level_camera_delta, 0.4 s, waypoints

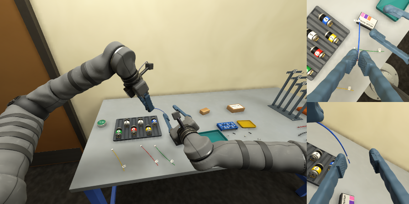R 84 354 472, -23 14 96, 75 -60 26, 45. L -17 314 457, 35 90 25, 60 -1 -80, 2. Camera 599, 0 53 85, 100 0 0

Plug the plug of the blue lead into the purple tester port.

R499500503 L518476501500485501498
